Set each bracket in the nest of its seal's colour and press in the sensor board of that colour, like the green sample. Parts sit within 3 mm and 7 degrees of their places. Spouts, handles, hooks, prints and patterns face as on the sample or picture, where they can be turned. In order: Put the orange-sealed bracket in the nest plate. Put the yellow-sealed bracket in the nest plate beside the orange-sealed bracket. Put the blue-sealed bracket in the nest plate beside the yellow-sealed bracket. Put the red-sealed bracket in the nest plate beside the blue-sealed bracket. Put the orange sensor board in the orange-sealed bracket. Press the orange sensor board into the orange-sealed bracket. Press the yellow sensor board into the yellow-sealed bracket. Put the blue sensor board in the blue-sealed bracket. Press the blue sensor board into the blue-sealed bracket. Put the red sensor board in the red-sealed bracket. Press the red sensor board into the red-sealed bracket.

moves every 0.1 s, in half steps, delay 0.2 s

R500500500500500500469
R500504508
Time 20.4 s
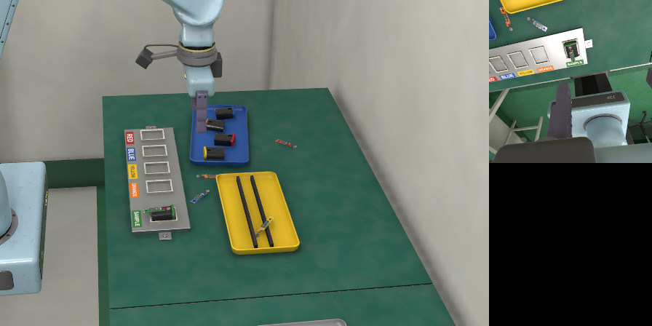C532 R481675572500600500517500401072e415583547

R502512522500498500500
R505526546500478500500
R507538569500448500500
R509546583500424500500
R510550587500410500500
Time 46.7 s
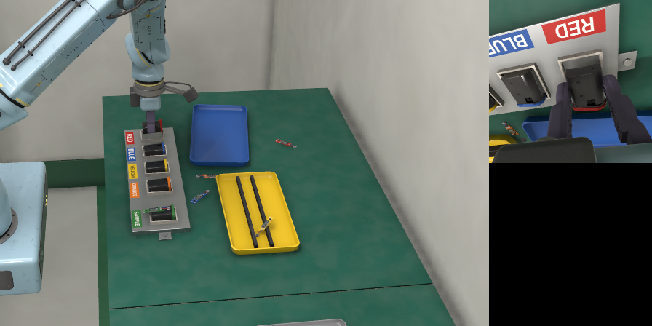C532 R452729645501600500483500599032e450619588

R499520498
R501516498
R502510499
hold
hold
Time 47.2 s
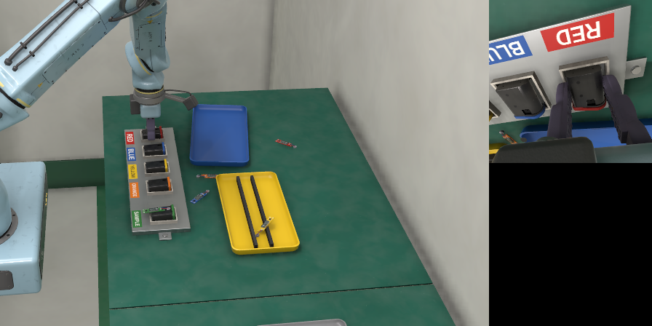C532 R452734644501600501484499599032e451621589

R500502500500500500510
hold
hold
hold
R500494500
R499482498
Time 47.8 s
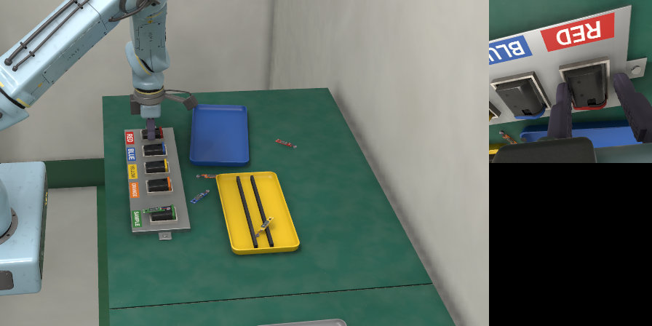C532 R452734644501600501484499599042e451621589

R509466489
R528454474500502500500
R545460454499504502500
R559480442499504504500
R569494433499504504500
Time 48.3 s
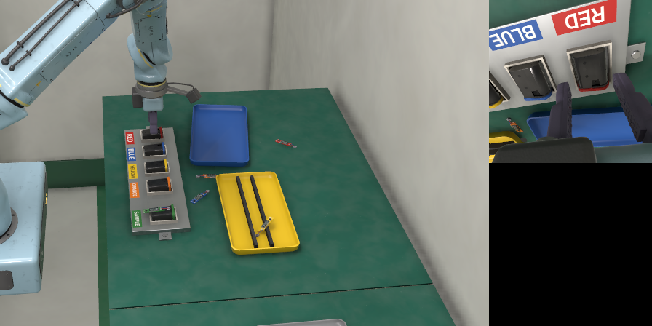C532 R456726640501600501484499599042e451615581

R570498433499504504500
R572500432499504504500
R570504433501504504500
R565516436501504504500
R559532442499504504500
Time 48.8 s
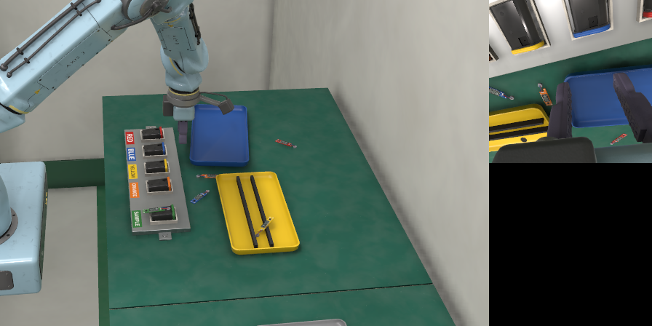C532 R475724622497600501488499599042e459616563

R543538459
R517536481
R503524495500500500500
R500512500
hold
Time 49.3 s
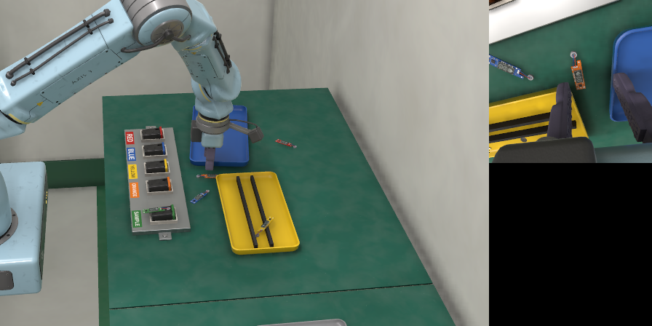C532 R485732611494600501490498600042e465623558

hold
R500500500
R500500500500500500477
hold
hold
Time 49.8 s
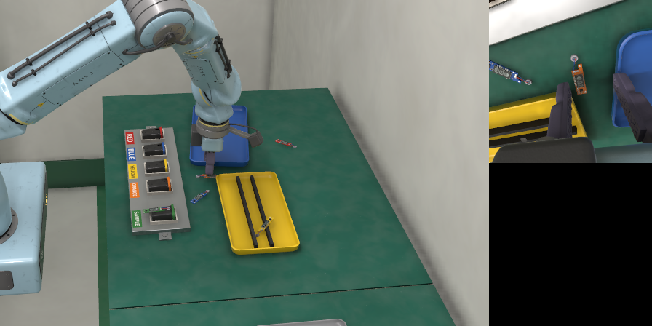C532 R486733611494600501490498600039e465623558

hold
R500502500
R499510502
R499520502500502500500
R499522502
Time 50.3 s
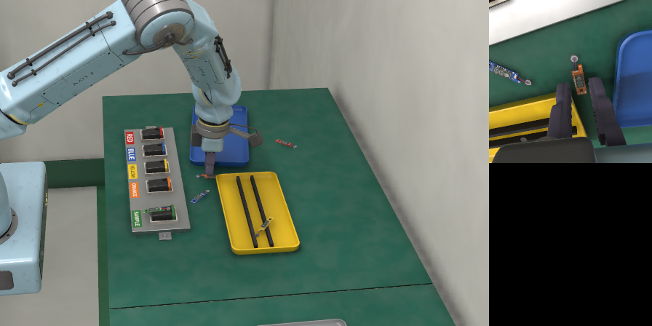C532 R485734611494600501490498600019e466624558

R499518502
hold
hold
hold
R502500499500500500491
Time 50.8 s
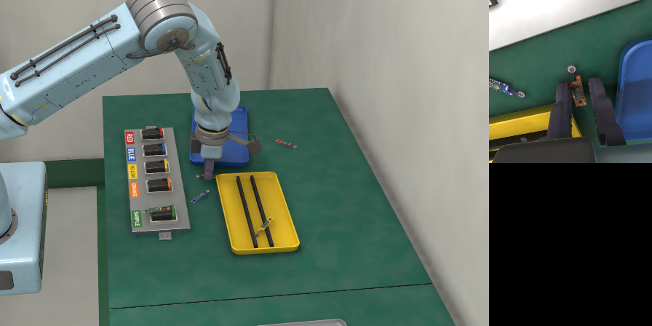C532 R485737612494600501491498600019e467626560

hold
hold
hold
R500492500500500500497
R499476498
R493462496500518500500
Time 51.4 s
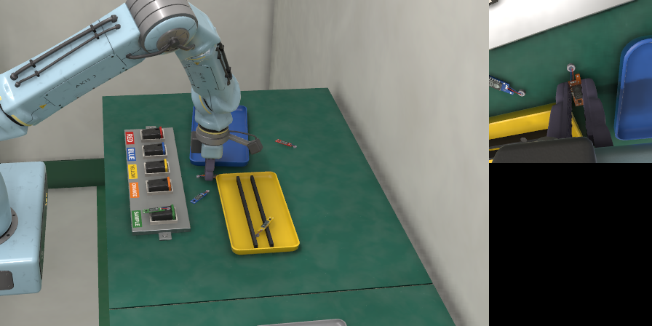C532 R485737612494600501491498600012e467626560

R483456492500548500500
R476460490501574502500
R474474489501592502500
R472484489501600502500
R470490488501602502500
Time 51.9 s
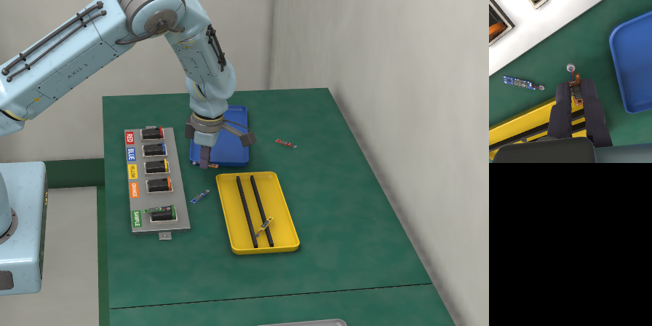C532 R482728610494600504533498594011e459615559

R471494485500600500500
R472496487498600501500
R470496488501602502500
R469498486502602501500
R471500485500602500500
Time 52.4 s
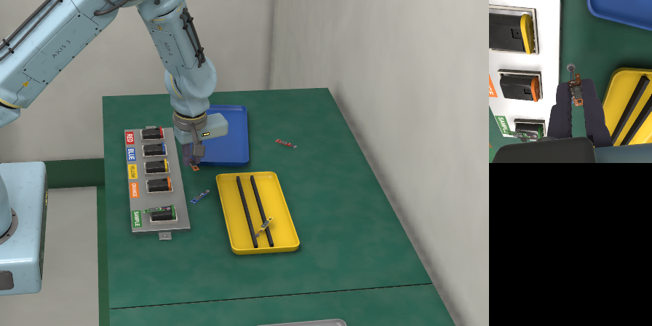C532 R474725606499600507597499526011e448605566

R472500487500600500500
R469500486502602499500
R469502486502600499500
R469504486501600502500
R471504485501596502500
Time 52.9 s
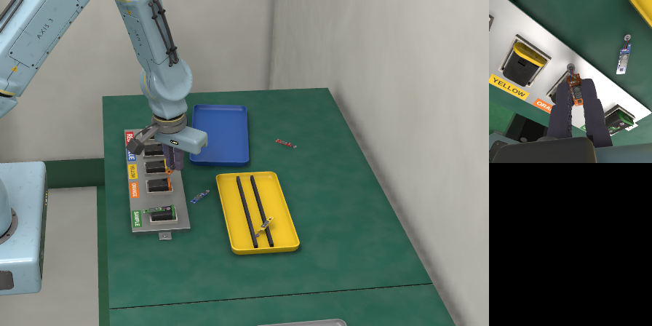C532 R465725602506600506575500434011e435600578

R473506485500578500500
R476512488500548500500
R485512492500522500500
R493506496500508500500
hold
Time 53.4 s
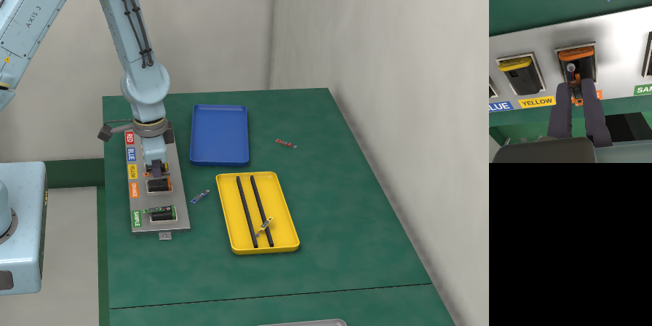C532 R458727598508600502517500401011e430600585

hold
hold
R501504502494500502500
R501506502490500501500
R501510502489500499500
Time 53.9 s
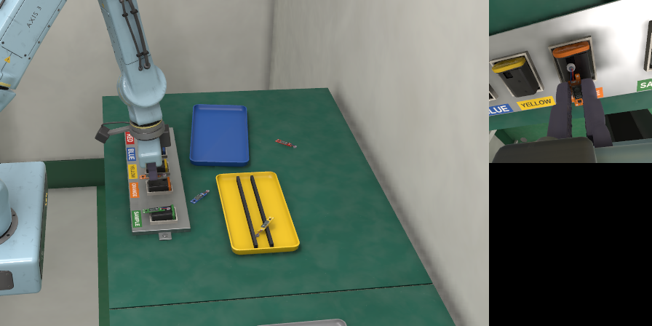C532 R458728598508600500514499401011e429600586

R500510500490500501500
R502512499492500500500
R500512500
hold
hold
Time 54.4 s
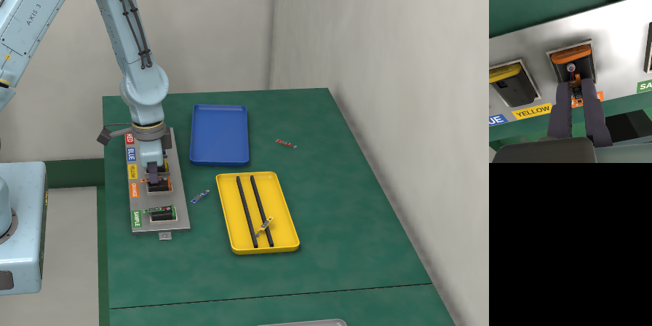C532 R458731598508599492514491401011e427604594

hold
R500500500500500500503
hold
R502498499501500502500
R504490499503500503500
R508482498504498505500
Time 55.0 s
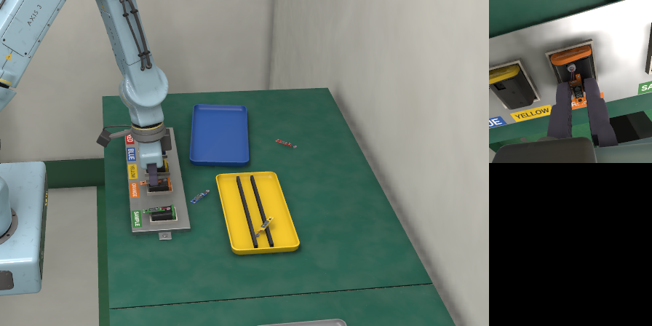C532 R458731598508599492515491401014e427604593

R518490491507498509500
R527504486508498512500
R522516488
R506522498
R497522503
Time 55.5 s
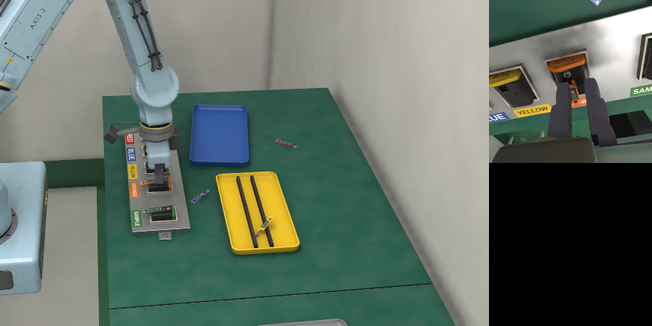C532 R462730596501600497516497401014e435603585

R498528501
R498530501
hold
hold
R498512501499500502507
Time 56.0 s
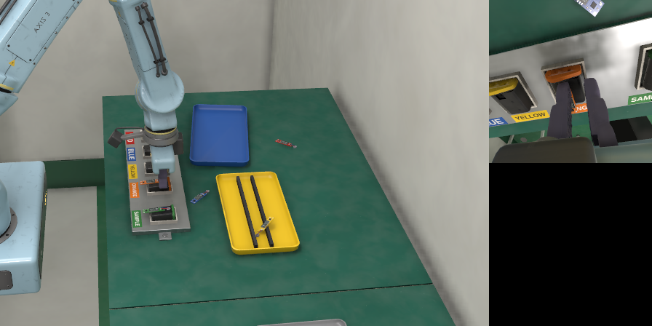C532 R462731596502600498516498401014e436604585

R498496501
R498482501
R504468499500502500500
R533466483503510497500
R565474465509522495500
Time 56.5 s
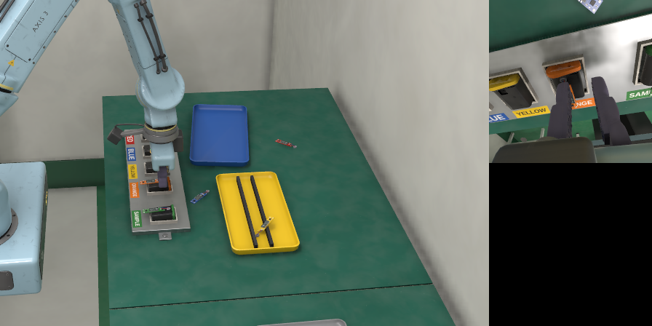C532 R463727596501600498516498401021e433601583

R585486454516536489500
R592496449519546484500
R593500447518548483500
R595500446517550481500
R593498447515550479500
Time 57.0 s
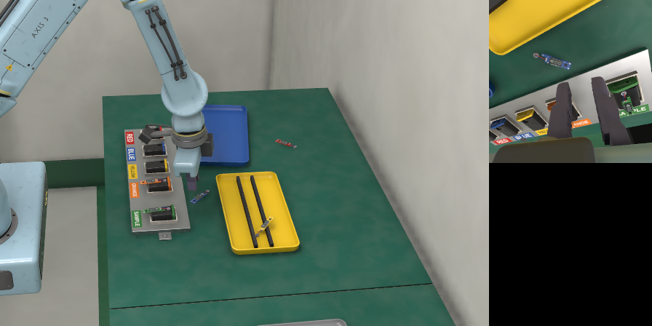C532 R485724584513599509482511402021e442601567

R594500449513548478500
R592508451508546477500
R585516455507542479500
R559520473504526486500
R532522489
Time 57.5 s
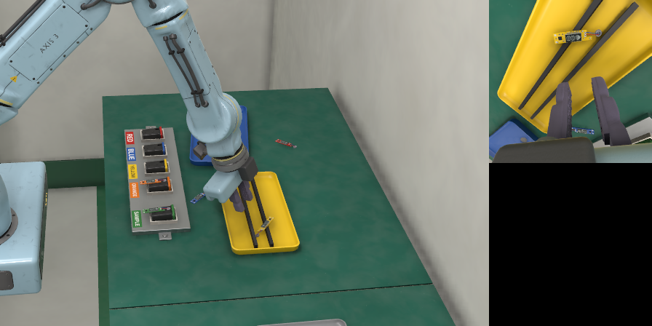C532 R510725571537593508446529421021e452607557

R512516499499502498500
hold
R498500501
hold
R502502499
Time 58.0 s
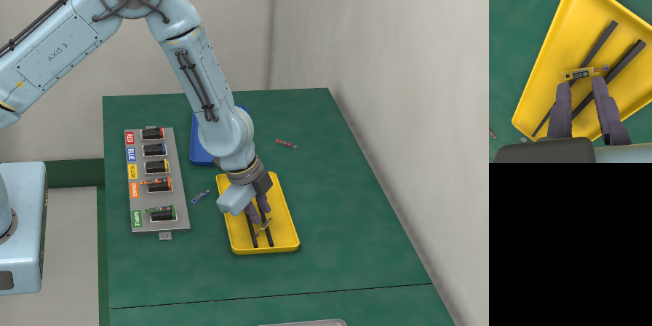C532 R515728569539592507443531424021e455610557

R504510499
R506520500499500498500
R508522500
R506516500
R504508501
hold
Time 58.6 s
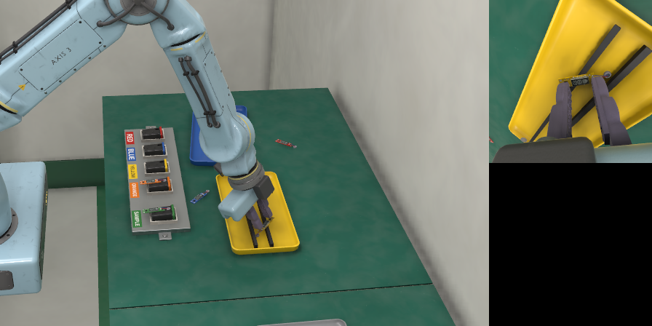C532 R516732569540591507443531424021e458614556

R500500500
hold
R500502500500500500494
hold
hold
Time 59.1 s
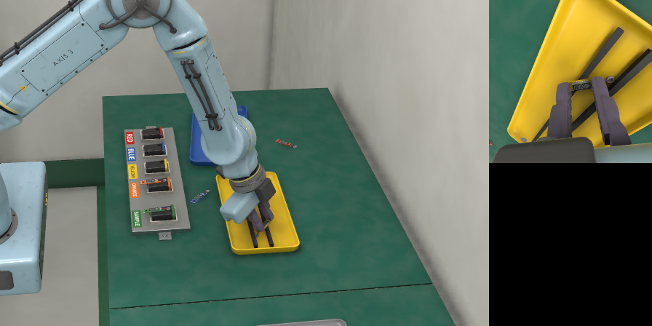C532 R516733569540591507443531424021e459614556

R500500500500500500495
hold
hold
R498498501
R492486500
R480472503500498500500
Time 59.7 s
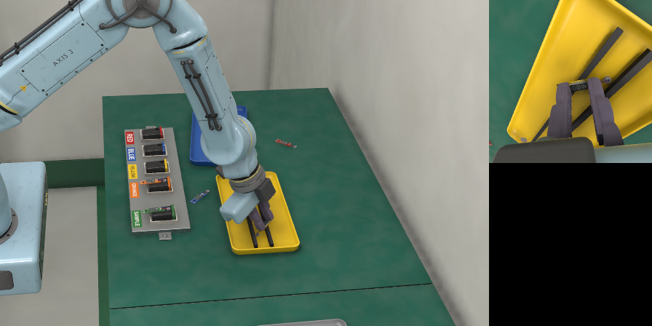C532 R516732569540591507443531424017e458614556

R455462519497480505500
R432462538496456509500
R421474551493432512500
R419490558490412515500
R419498560485404514500
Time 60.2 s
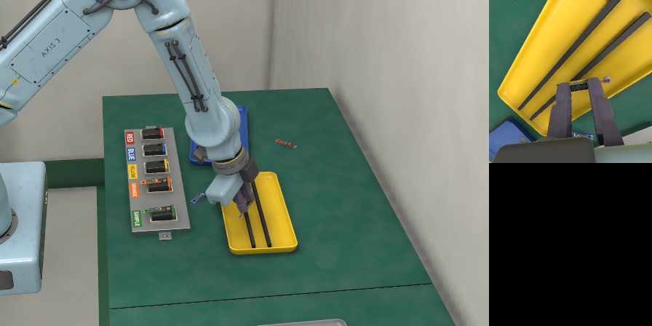C532 R502724576531594515468525409017e450604554

R419500558482402511500
R421502557481402507500
R421502557481402505500
R421500557480402502500
R424500556481404497500
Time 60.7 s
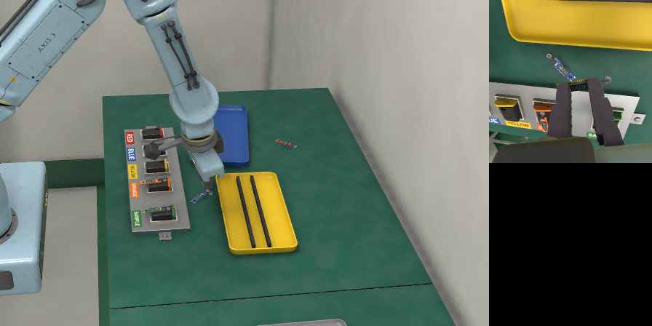C532 R480724592506599516555510417017e446602560

R424502556481402493500
R424502556483404490500
R426504556486410487500
R430508555490420486500
R449516541493450491500
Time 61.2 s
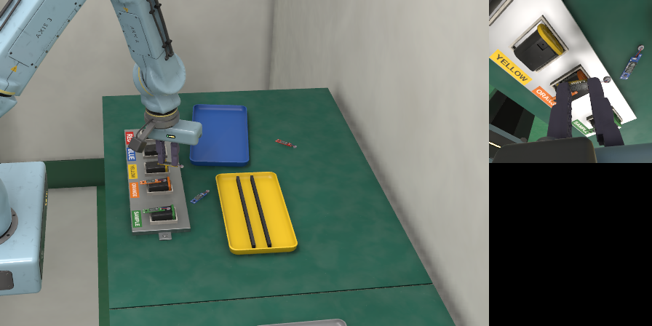C532 R459724607505600502600495493017e435600578

R473520522497482497500
R490516509
hold
hold
hold
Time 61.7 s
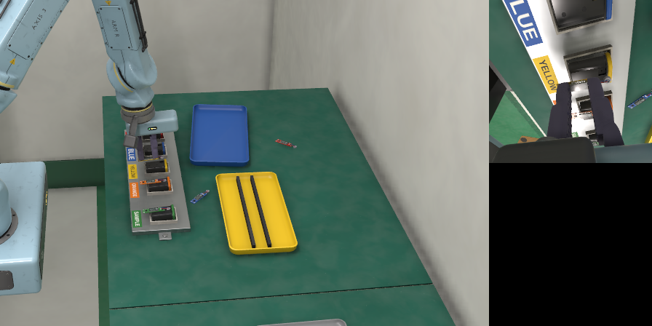C532 R451728613509600501598491516017e429601587

R500508500501500502500
R498514501501500504500
R498514501
R498510501
R500506500
hold
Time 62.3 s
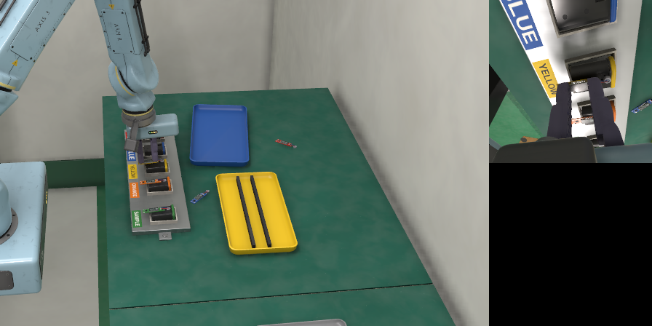C532 R451730613507600501598493516017e432603588

hold
hold
hold
R500502500500500500510
R500502500500500500504
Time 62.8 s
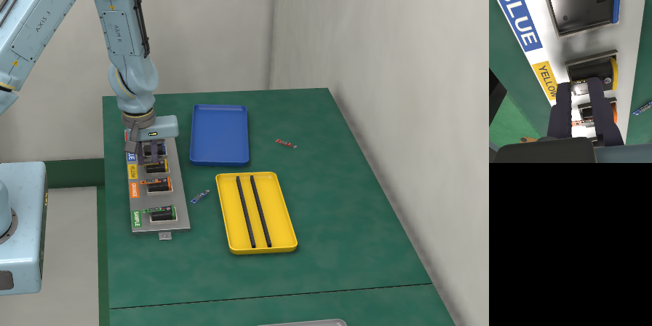C532 R451731613507600501598492516017e432603589

R500500500
hold
R500496500499500502500
R498484499496500509500
R502484499495500518500
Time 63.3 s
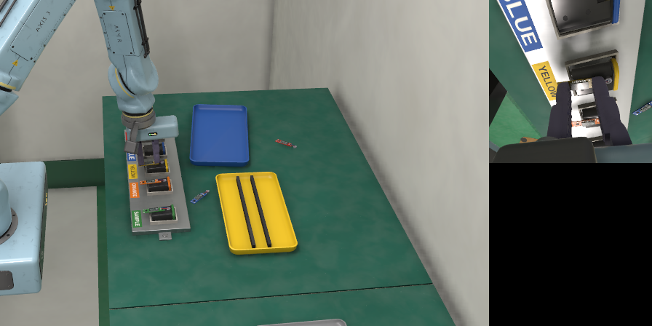C532 R451731613507600501598493516022e432603588

R513498501494500524500
R515514500495500520500
R508518500497500511500
R500520500
R500526500
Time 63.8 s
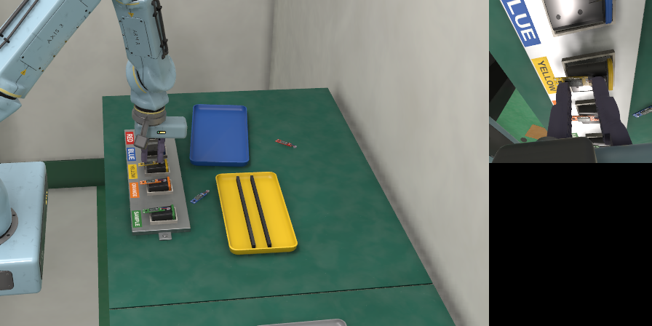C532 R453730613491600497598509516021e444607579

R498528501
hold
hold
R498512501
R498496501
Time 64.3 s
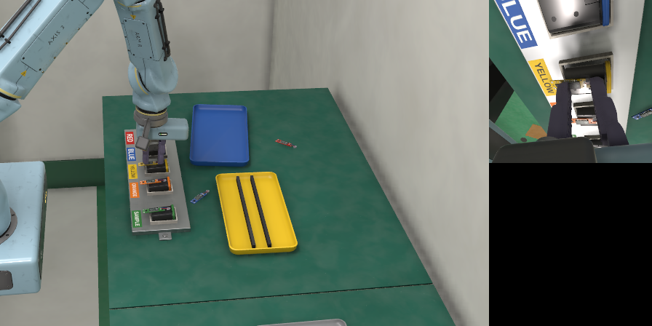C532 R453730614493600497598507516020e443607580

R500482500499500504497
R509472495501504502497
R537474475504522499500
R564486455505542496500
R580496444505562496500
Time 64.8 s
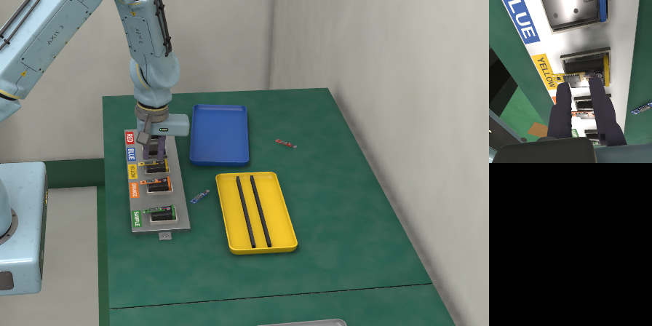C532 R455726613491600497599509513019e443604575

R582502444507572494500
R580516444506574492500
R570530452504566493500
R544536473500542494500
R518534491499520496500
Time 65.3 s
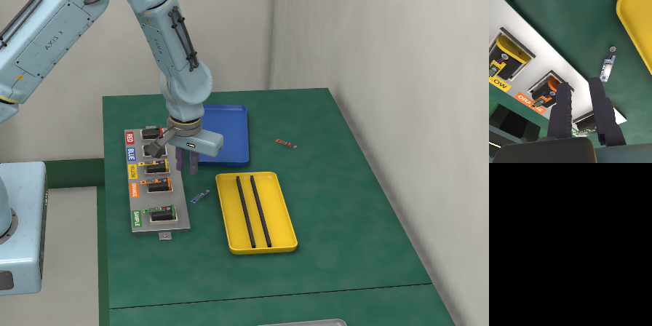C532 R476727598498600506588505453019e449606566

R502518501
R500506500
hold
hold
R502512499497500497500
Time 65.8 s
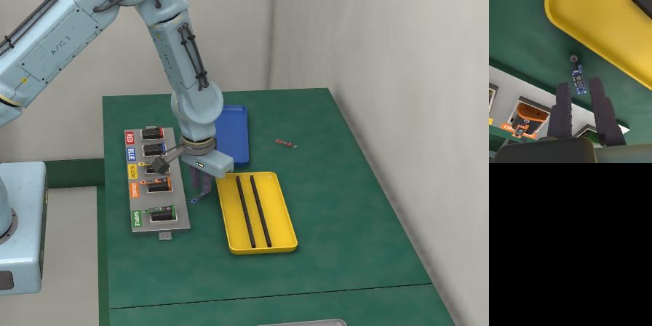C532 R480733596501600506580503441019e451609568

R504522499496500495500
R502524501496500495500
R500518500
R499508502
R500504500
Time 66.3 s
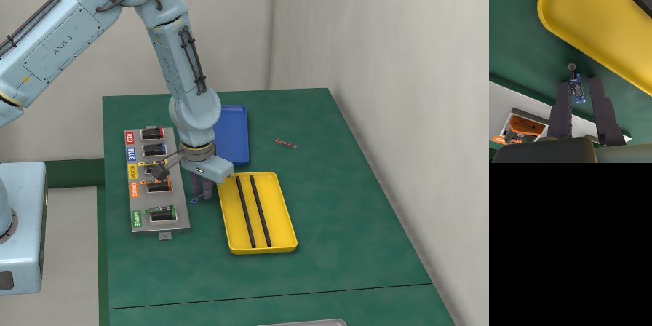C532 R481737596505600504580499441019e452612573

hold
R500500500
R500500500500500500491
hold
hold
hold
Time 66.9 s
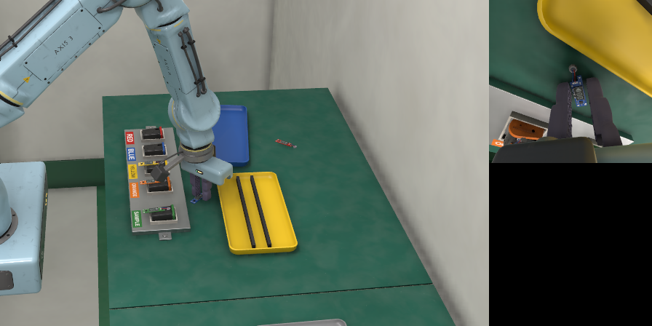C532 R481738596505600504580499441012e452612573

R500498500
R498484501500500500497
R495466504500504500500
R479446522500516500500
R461440546502530499500
R445456569502542499500
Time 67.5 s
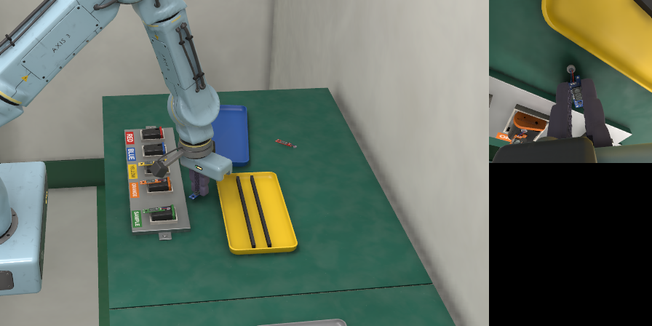C532 R480733596505600504579499438011e447607573

R438480582502552499500
R434494589502556499500
R435498587502556499500
R437504586502556499500
R442508581502550499500
